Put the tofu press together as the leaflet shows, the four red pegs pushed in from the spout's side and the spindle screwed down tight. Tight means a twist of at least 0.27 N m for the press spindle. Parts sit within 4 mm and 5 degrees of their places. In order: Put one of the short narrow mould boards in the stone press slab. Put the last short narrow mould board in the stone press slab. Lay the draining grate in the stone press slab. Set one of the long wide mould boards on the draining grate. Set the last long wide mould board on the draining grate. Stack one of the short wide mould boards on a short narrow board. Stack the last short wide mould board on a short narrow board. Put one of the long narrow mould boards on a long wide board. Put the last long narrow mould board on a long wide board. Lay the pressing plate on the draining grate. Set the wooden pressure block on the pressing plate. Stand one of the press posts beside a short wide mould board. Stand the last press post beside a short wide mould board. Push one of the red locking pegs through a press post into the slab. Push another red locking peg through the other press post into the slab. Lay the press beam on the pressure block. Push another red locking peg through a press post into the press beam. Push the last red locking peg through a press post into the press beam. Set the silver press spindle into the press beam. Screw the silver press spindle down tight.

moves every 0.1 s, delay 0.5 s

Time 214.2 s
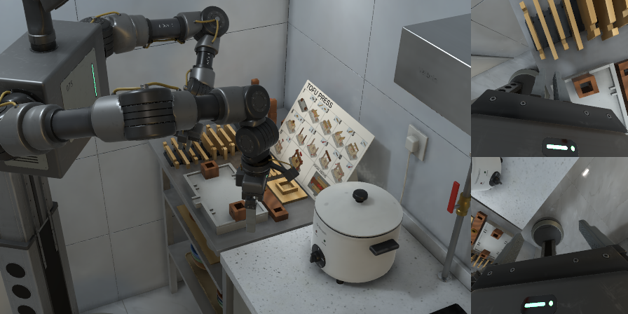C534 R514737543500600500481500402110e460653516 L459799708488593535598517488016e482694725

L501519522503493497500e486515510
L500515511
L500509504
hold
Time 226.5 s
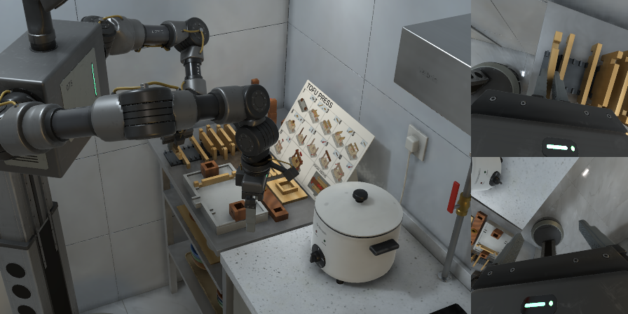C534 R514737543500600500481500402110e460653516 L447811727479588542588498547011e466709741

L539500442497465501500
L539502442498465503500
L539503442499465504500
L540505442500466506500
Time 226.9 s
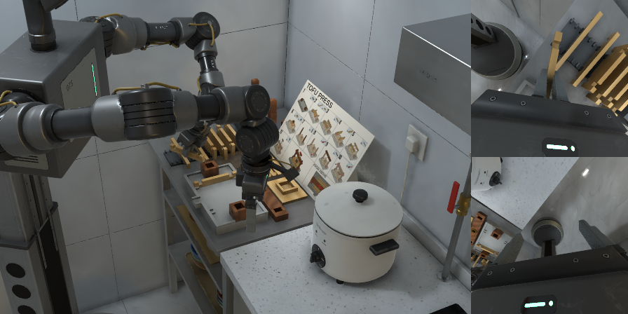C534 R515737543500600500481500402110e460653516 L462806705469592525558498581011e475703733

L538508445500469507500
L532512453500476506500
L526516463500483504500
L517517476500491502500
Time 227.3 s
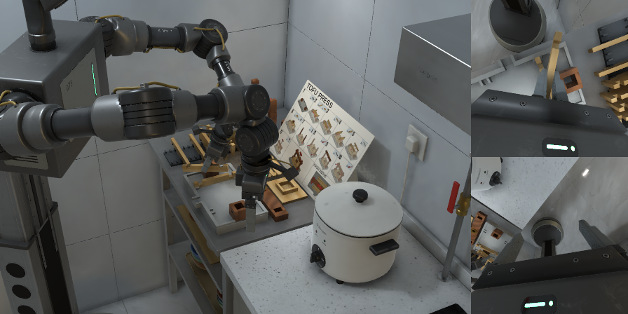C534 R514737543500600500481500402110e460653516 L479806681460592503511502599011e482706721

L509516488
L503510496500499499500
hold
hold
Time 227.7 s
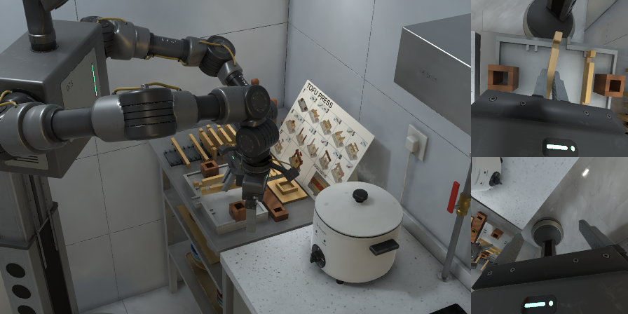C534 R515737542500600500481500402110e460653516 L494809658455588484467500594011e488713703

hold
hold
L500500500
hold
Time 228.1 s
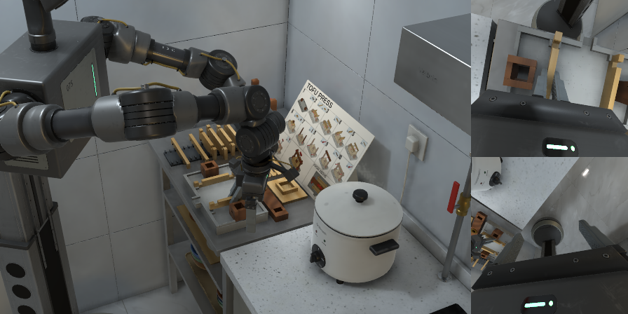C534 R515737542500600500481500402110e460653516 L499815651454587480459500591011e489717692

hold
hold
L500500501
L501501501
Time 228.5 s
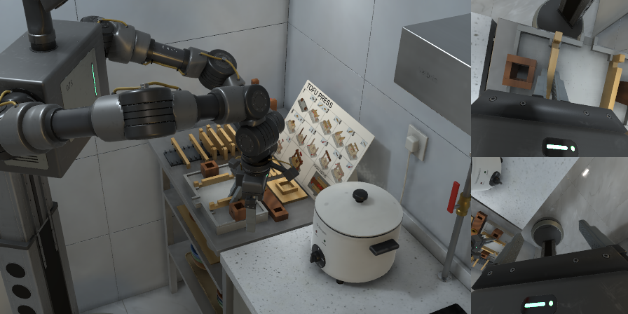C534 R514737543500600500481500402110e460653516 L499815652455587480459500591011e489717693

L501503501
L501504500
L500505500
L500505500
L499505500
